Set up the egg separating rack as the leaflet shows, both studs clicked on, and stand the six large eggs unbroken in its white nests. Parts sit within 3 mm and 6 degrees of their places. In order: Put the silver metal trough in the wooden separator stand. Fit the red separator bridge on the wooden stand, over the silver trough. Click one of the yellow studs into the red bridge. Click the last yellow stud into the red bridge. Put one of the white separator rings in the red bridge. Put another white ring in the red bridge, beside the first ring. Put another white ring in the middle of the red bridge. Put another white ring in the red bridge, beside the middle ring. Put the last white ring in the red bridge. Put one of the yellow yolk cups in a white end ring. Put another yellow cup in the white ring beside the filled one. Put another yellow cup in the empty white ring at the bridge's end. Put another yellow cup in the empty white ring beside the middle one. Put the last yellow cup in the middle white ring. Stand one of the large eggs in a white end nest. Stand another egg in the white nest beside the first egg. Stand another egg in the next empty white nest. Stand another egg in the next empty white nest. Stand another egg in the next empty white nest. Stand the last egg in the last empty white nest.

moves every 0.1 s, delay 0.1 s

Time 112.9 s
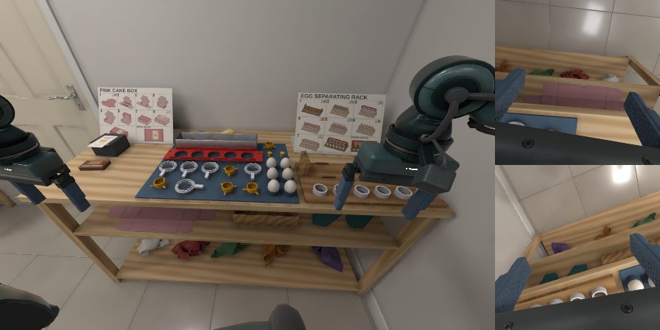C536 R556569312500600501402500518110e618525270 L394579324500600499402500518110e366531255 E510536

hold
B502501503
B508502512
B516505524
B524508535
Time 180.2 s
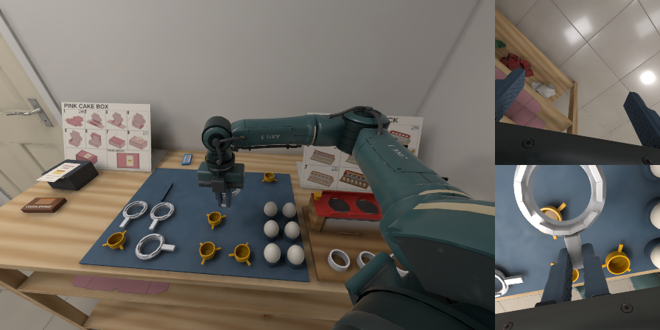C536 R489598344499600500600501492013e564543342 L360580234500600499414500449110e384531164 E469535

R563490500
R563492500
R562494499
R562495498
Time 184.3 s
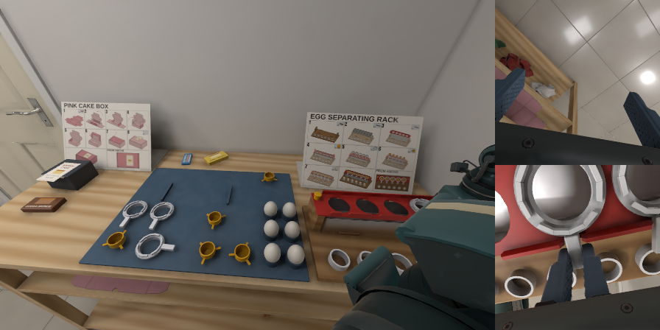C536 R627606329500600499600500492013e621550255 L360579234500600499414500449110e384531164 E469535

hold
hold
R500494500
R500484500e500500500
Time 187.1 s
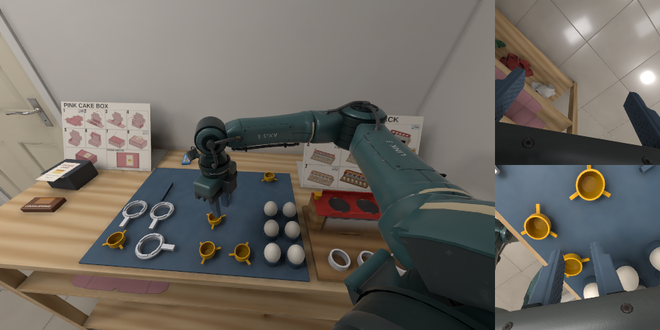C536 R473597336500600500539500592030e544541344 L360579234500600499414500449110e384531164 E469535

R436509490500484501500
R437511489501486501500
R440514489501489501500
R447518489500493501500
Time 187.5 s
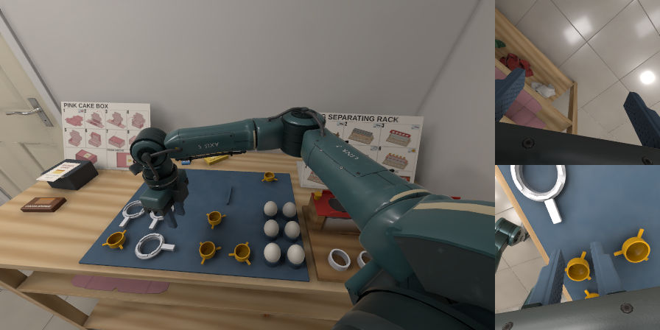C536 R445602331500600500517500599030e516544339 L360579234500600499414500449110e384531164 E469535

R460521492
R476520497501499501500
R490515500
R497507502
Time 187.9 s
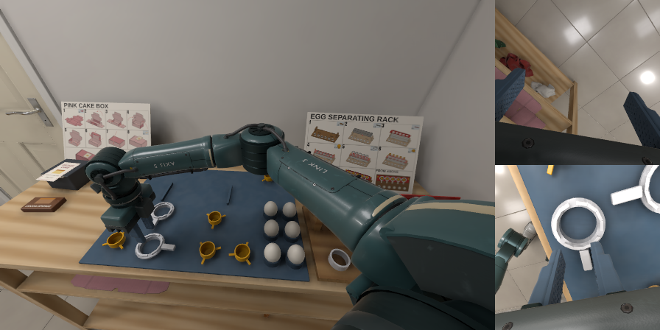C536 R430610327500600500512500599030e504549333 L360579234500600499414500449110e384531164 E469535

hold
hold
hold
hold
R508503500
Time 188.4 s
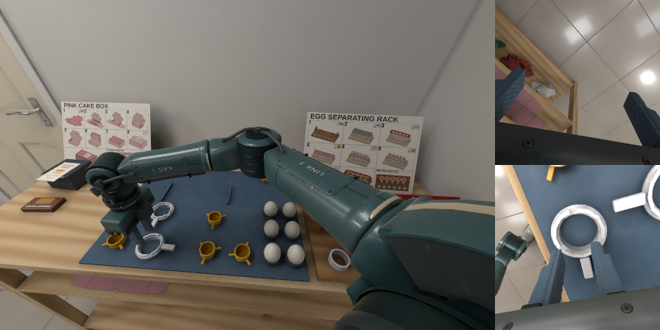C536 R429611328500600500512500599030e504549333 L360579234500600499414500449110e384531164 E469535

R516506499
R524510498
R528514498500501500500
R525519499
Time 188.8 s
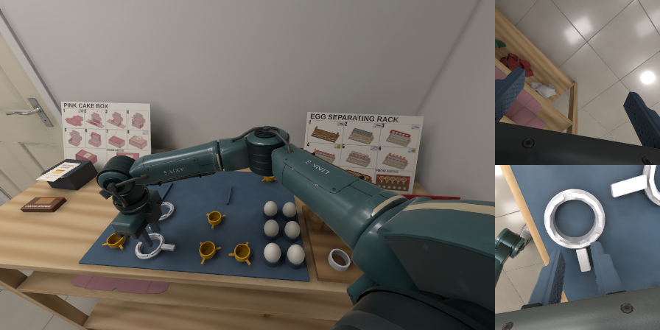C536 R437615327500600500512500599030e513551337 L360579234500600499414500449110e384531164 E469535

R519522499e513506505
R509519499
R503514499
R500509500
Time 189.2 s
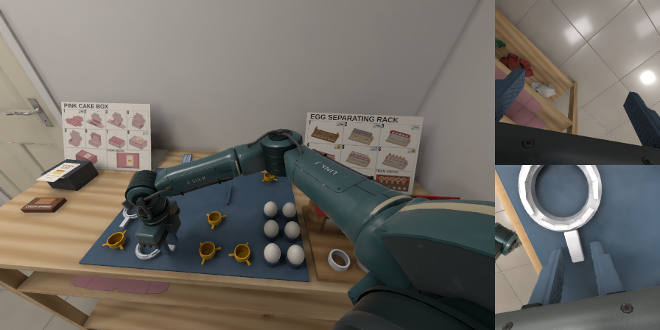C536 R444623327500600500513500599030e516554338 L360580234500600499414500449110e384531164 E469535

R500505500
hold
hold
R500499500500500500470
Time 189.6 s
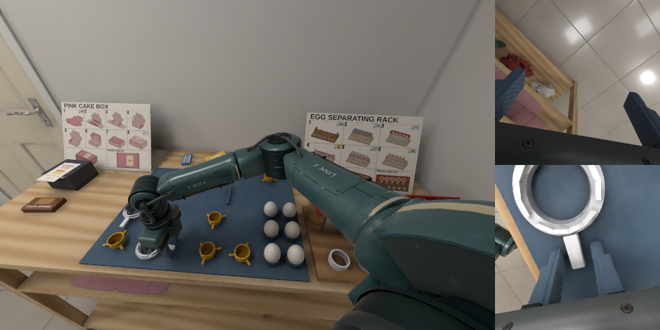C536 R444625326500600500513500599030e516555338 L360580234500600499414500449110e384531164 E469535

hold
R500500500
hold
hold
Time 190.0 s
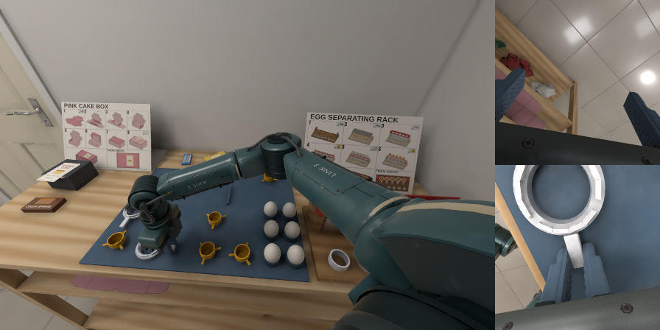C536 R444625326500600500513500599013e516555338 L360580234500600499414500449110e384531164 E469535

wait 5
R500501500
hold
hold
R501492500
R503482501
R513470504
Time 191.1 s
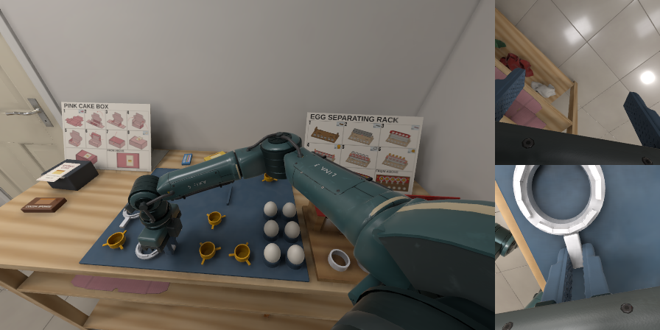C536 R445621327500600500513500599013e517553339 L360580234500600499414500449110e384531164 E469535

R526463507500501500500
R540464510500503500500
R552469512499506499500
R559476513499511499500
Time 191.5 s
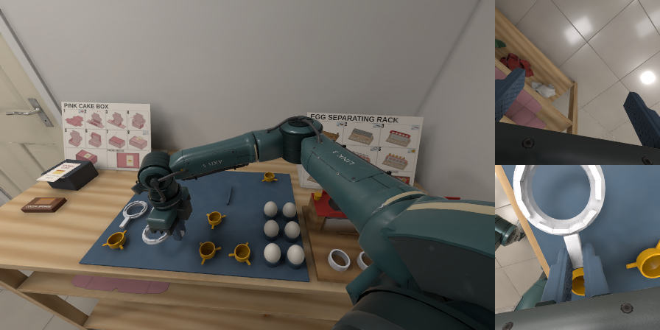C536 R458608330499600501516499599013e535544344 L360580234500600499414500449110e384531164 E469535

R562481513500514499500
R563484512500516499500
R563487510499517499500
R564489509499517499500
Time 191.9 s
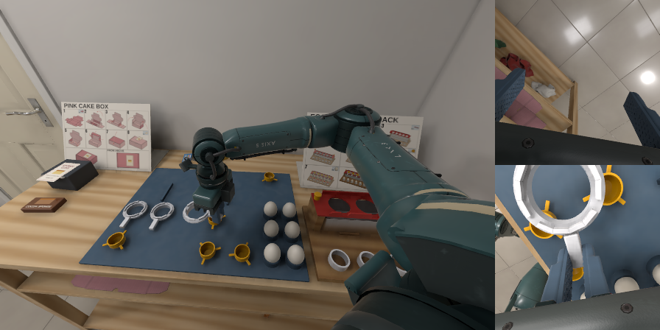C536 R485599335499600501537500593013e564541342 L360580234500600499414500449110e384531164 E469535

R565490509500517499500
R565492507500517500500
R565494506500517500500
R566494505500517499500
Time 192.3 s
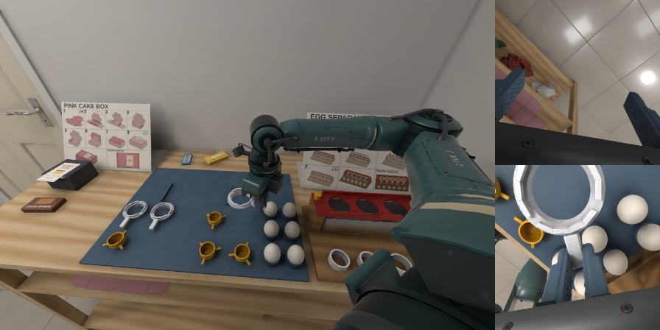C536 R514595338499600501560500580013e592542328 L360580234500600499414500449110e384531164 E469535

R565495504499517499500
R566496502499518499500
R566496501500518499500
R566497500500517499500e531509442 Le500500500
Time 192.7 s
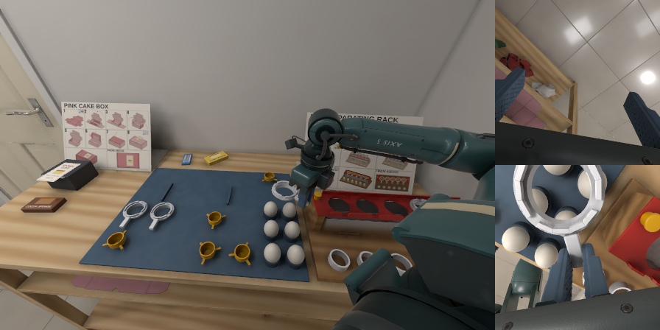C536 R543593340499600500579500561013e613544304 L360580234500600499414500449110e384531164 E469535

R566498498500517499500e524513442
R565498497500517500500
R565498497500517499500
R566499495500517499500
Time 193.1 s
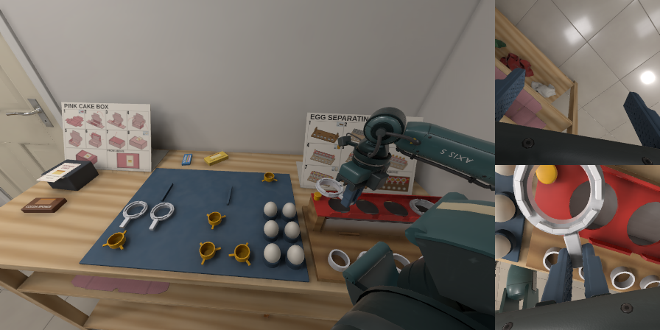C536 R572592338499600500592501539013e621549279 L360580234500600499414500449110e384531164 E469535

R566499494500517499500
R566499492500517499500e502493462
R565499491500517499500e500494468
R564500491500516499500e499497474
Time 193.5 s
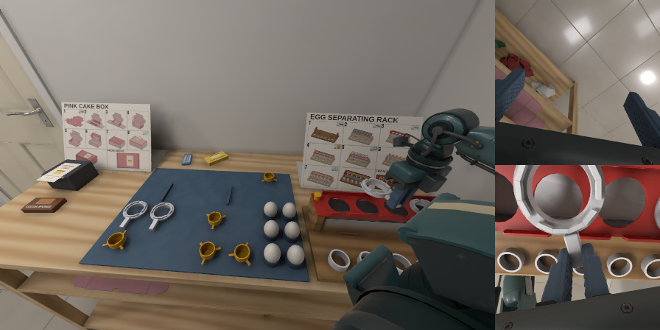C536 R605591334500600500600500510013e622547262 L360579234500600499414500449110e384531164 E469535

R563501490500515500500e498500480
R560503489500511500500e498500486 Le500500500
R552505490500506499500e499499491
R538507492500503499500e499502495
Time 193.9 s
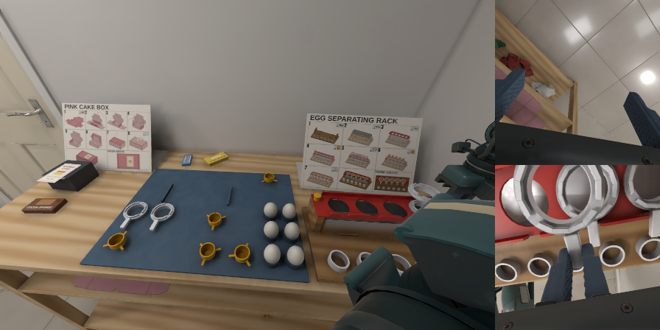C536 R628593330499600500600501494013e621547256 L360580234500600499414500449110e384531164 E469535

R523507495 Le500500500
R511506499500500499500e500499499
Re500497499
hold
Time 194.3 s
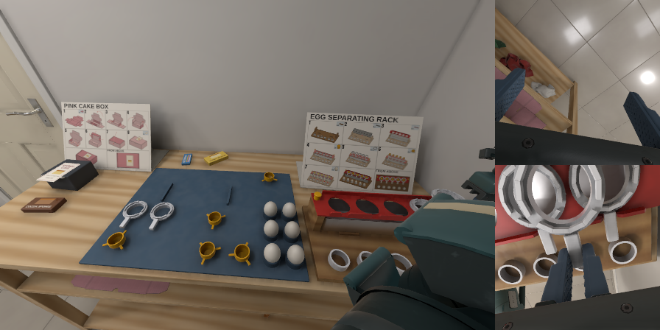C536 R637595328500600500600500492013e621547255 L360580234500600499414500449110e384531164 E469535

hold
hold
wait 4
B501502500
B505507500
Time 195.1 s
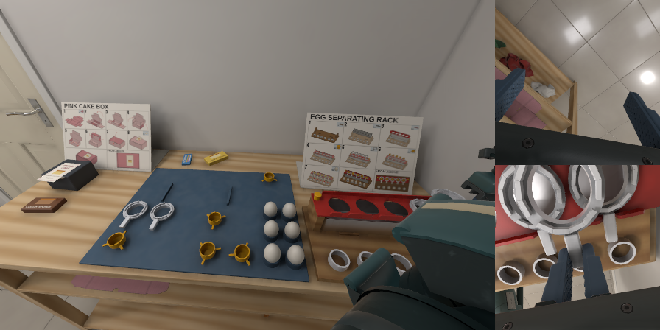C536 R637595328500600500600500492013e621547255 L360580234500600499414500449110e384531164 E469535

B511515500
B516523500
R498498501 B519528500
B521530500
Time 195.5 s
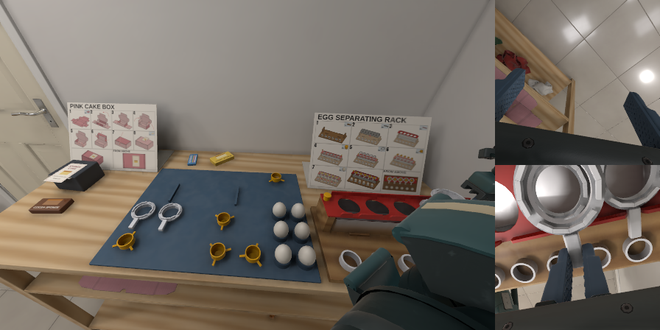C536 R637595328500600500600500492013e623547255 L360580234500600499414500449110e386531163 E469535

B521530500
B519528500
B517525500
B513519500
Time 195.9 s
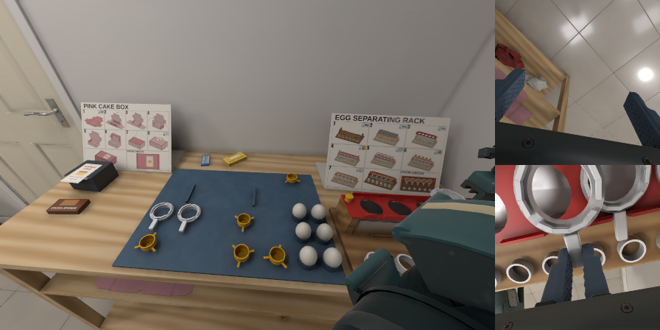C536 R637595328500600500600500492013e621547255 L360580234500600499414500449110e384531164 E469535

B508512500
hold
hold
hold
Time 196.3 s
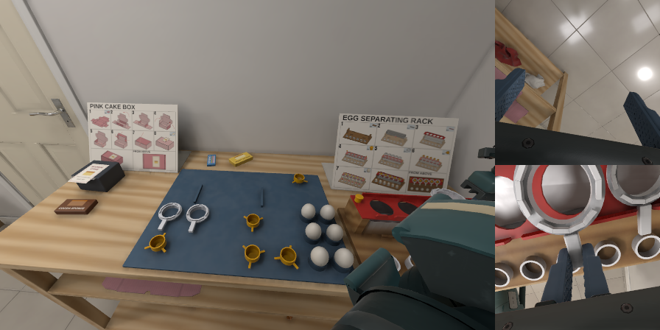C536 R637595328500600500600500492013e621547255 L360580234500600499414500449110e383531164 E469535

hold
hold
hold
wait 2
R500501500
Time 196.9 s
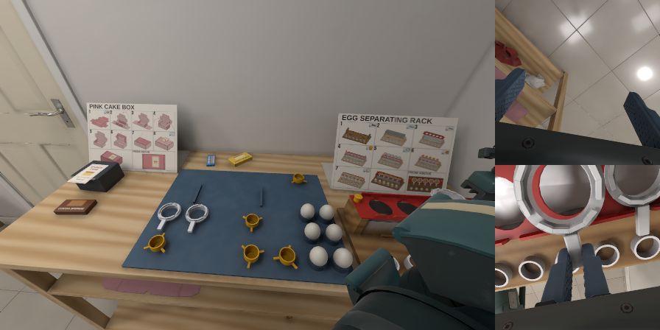C536 R637595328500600500600500492013e621547255 L360580234500600499414500449110e384531164 E469535

R501506500
R501511499
R501513499
R500511500
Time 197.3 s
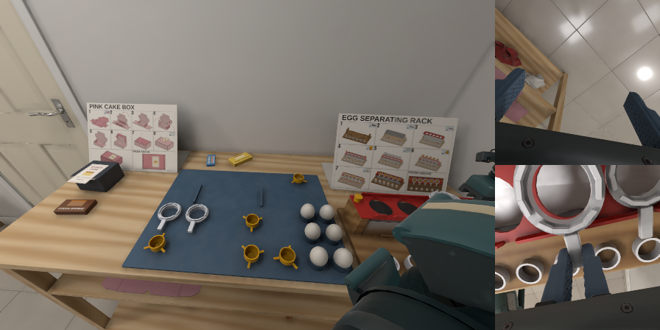C536 R637599328500600500600500492013e621548255 L360580234500600499414500449110e384531164 E469535

R500506500
hold
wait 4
R501500499
hold
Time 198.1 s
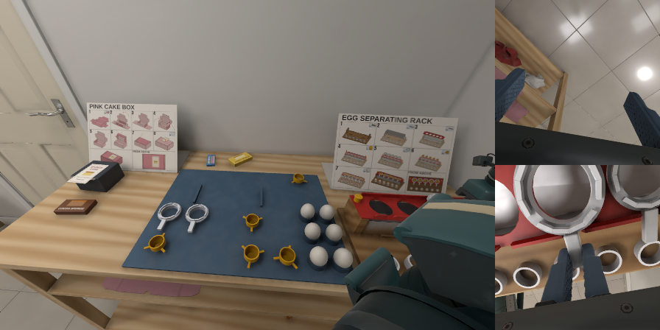C536 R638601328500600500600500492013e621548255 L360580234500600499414500449110e384531164 E469535

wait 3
R500501500
R499505501500501501500
R499509501
R500509500
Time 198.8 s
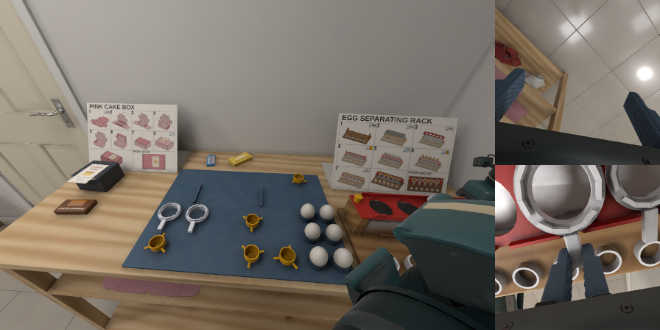C536 R637602328499600500600501491013e621549255 L360580234500600499414500449110e384531164 E469535

R500508500
R500508500
R500507500e500505501
hold
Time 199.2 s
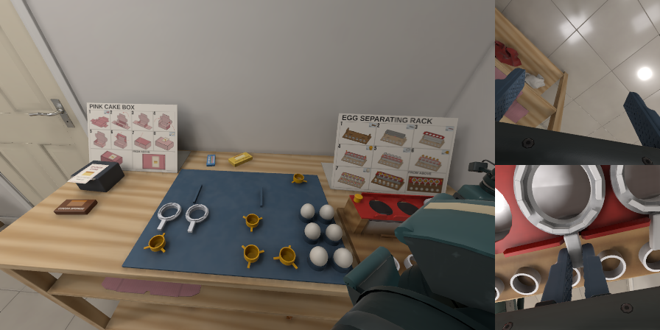C536 R637606328499600500600501491013e621550255 L360580234500600499414500449110e384531164 E469535

R500501500
hold
hold
R500501500500500500510
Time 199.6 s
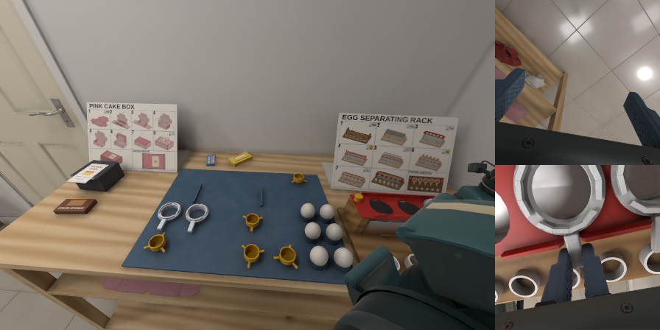C536 R637606328499600500600501491013e621550255 L360579234500600499414500449110e384531164 E469535

hold
hold
hold
R500494500
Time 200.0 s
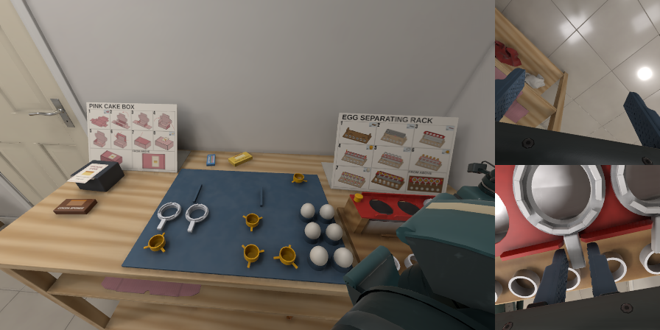C536 R637606328499600500600501491023e621550255 L360579234500600499414500449110e384531164 E469535

R500484500
R488478501500500500507
R468478505e500498500
R451483508e500501504
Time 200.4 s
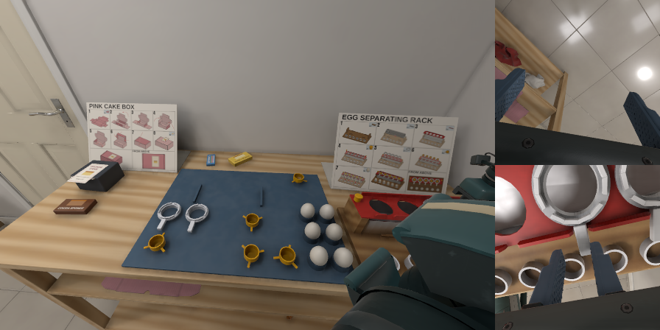C536 R631598329500600500600500491030e621548255 L360580234500600499414500449110e384531164 E469535

R442490509e501499509 Le500499500
R437495509e502498514
R436497509e502500521
R435498510e502500527
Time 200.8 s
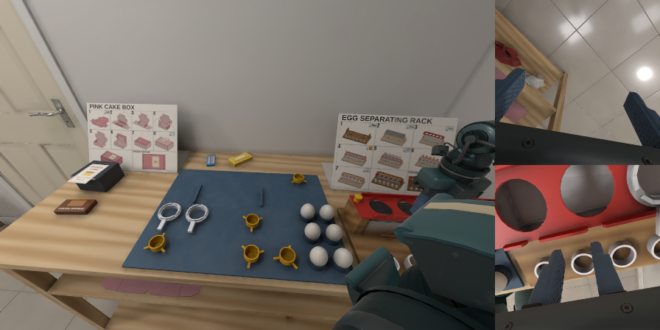C536 R604595333500600501600500491030e622548261 L360580234500600499414500449110e384531164 E469535

R435499510e501499534
R435500510e499495541
R435501510e494495550
R436501510e490495554
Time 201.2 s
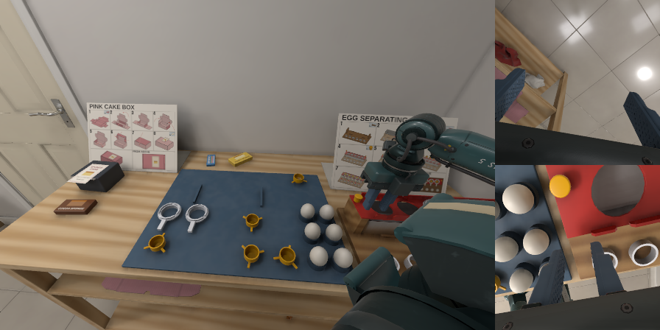C536 R571595338500600501600500491030e621546279 L360580234500600499414500449110e384531164 E469535

R435500510e485494558
R436501509e477494560
R436502510499500500500
R436502510
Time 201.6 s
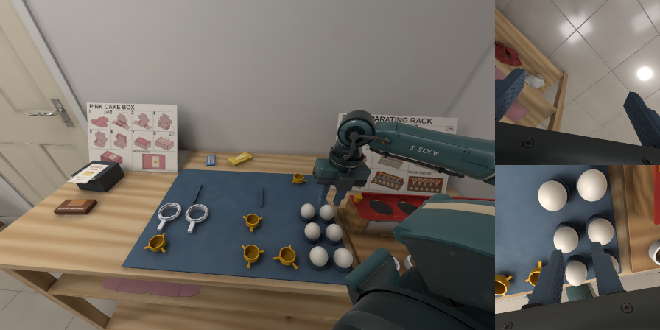C536 R546595342500600500600500491030e611544306 L360580234500600499414500449110e384531164 E469535

R435502510
R436503510
R436503510e448495545
R436504510e445495539
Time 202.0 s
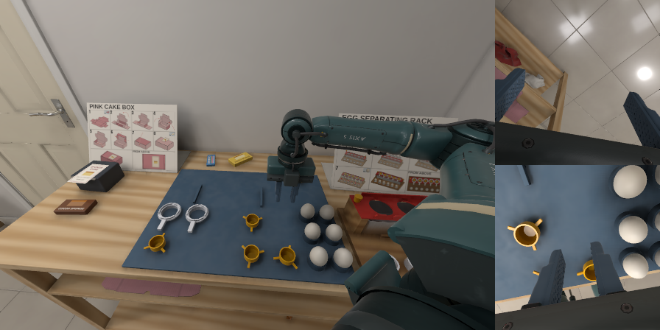C536 R517597347500600499600500491030e590543329 L360580234500600499414500449110e384531164 E469535

R436505511e442497533
R436506511
R436506511
R436509510
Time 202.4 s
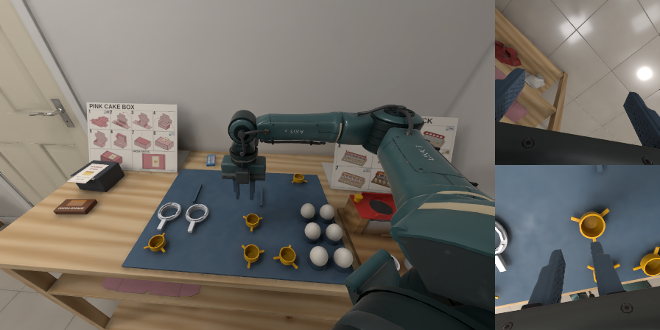C536 R485599352500600499600499491030e562542342 L360580234500600499414500449110e384531164 E469535

R437511510
R441515510
R447519510
R460521508
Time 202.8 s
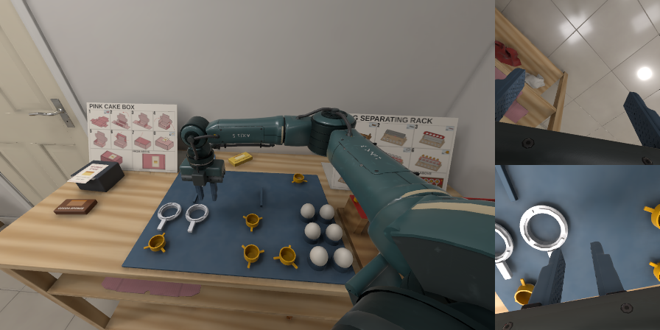C536 R462605355501600499600499491030e536546344 L360580234500600499414500449110e384531164 E469535

R477520506
R491515504
hold
hold
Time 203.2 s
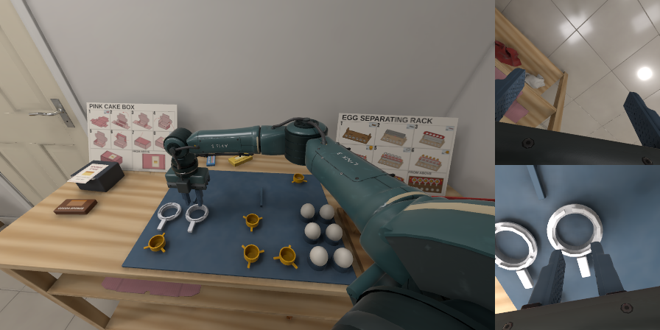C536 R456611356500600499600500491030e529549343 L360580234500600499414500449110e384531164 E469535

R501500501
hold
R500502496
R499504489500499500500
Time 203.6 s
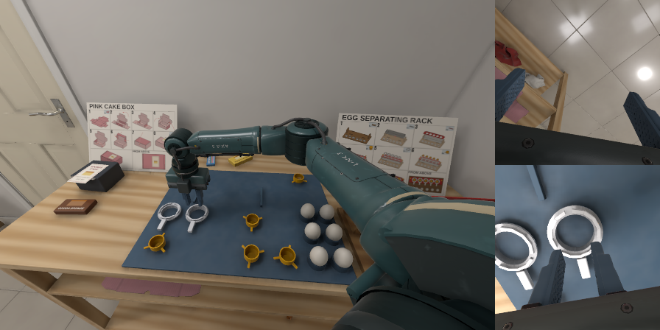C536 R456612356500600500600500491030e529549343 L360580234500600499414500449110e384531164 E469535

R498508481
R497513474
R497517473
R498521478500499500500
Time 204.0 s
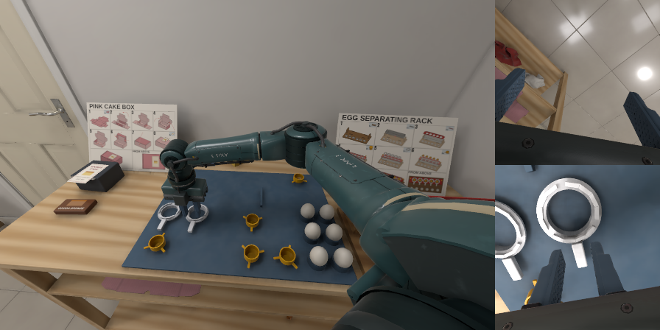C536 R455617346500600500600500492030e529551342 L360580234500600499414500449110e384531164 E469535

R499521486
R499517494
R500511499
R500506501
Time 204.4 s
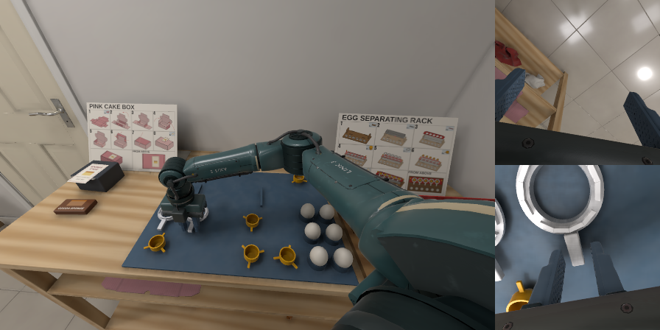C536 R454625342500600500600500493030e528555342 L360580234500600499414500449110e384531164 E469535

hold
R500501500
R500500500500500500470
hold
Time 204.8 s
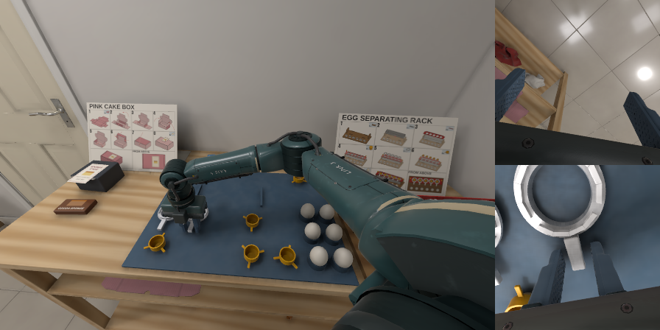C536 R454625342500600500600500493025e528556342 L360580234500600499414500449110e384531164 E469535

R500500500
hold
hold
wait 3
R500491500
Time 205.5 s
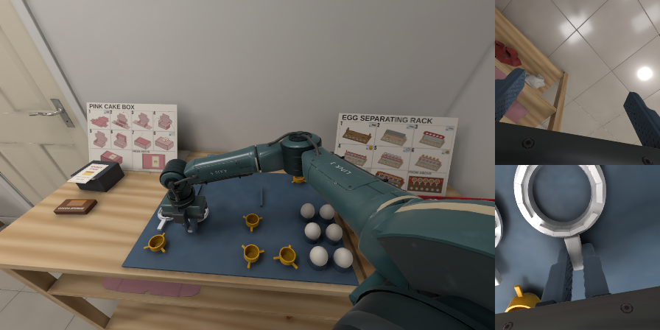C536 R454625342500600500600500493013e528556342 L360580234500600499414500449110e384531164 E469535

R502480500
R511468501e513479505
R523460502e525477506
R539460504e541478506
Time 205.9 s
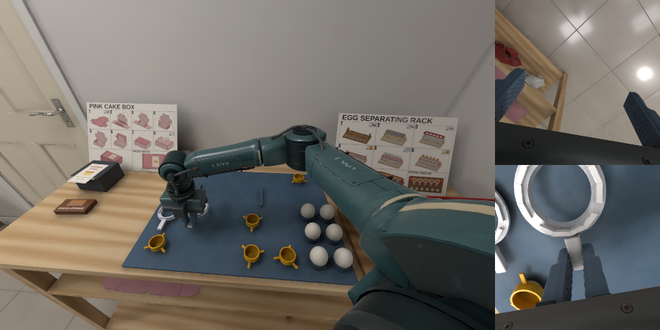C536 R458615342500600500600500493013e534548344 L360580234500600499414500449110e384531164 E469535

R552465505e552481503
R559472504
R562477504
R565484502
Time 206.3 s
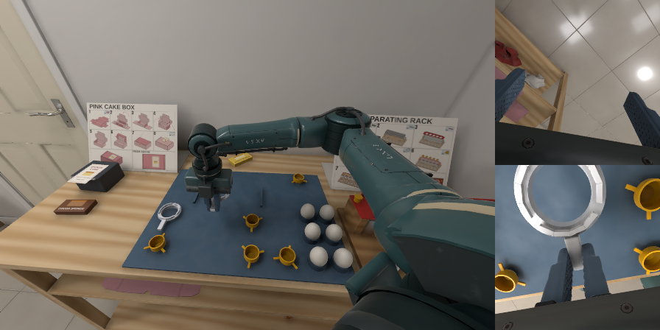C536 R481601344499600500600501493013e559542343 L360580234500600499414500449110e384531164 E469535

R565486502
R565489501
R567491500
R566493498
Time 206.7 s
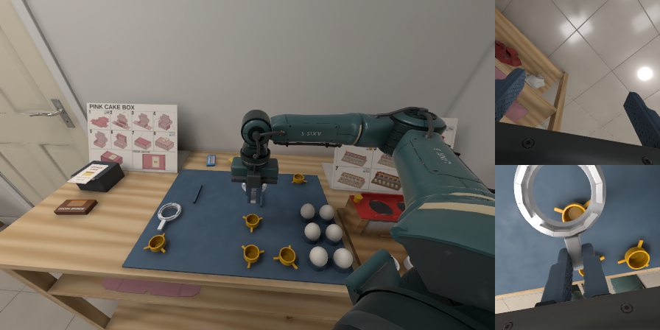C536 R509595345499600500600501493013e587542331 L360580234500600499414500449110e384531163 E469535

R567495497
R566496496
R566497496
R567498494
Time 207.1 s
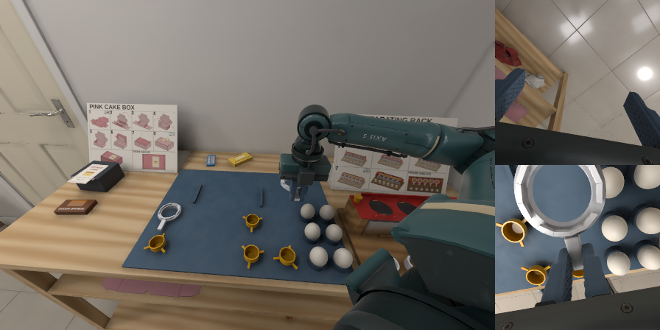C536 R539592343499600500600501493013e609543309 L360580234500600499414500449110e384531163 E469535

R566499493e530509440
R566499492e522512442
R565499491e517510443
R566501490e511506446
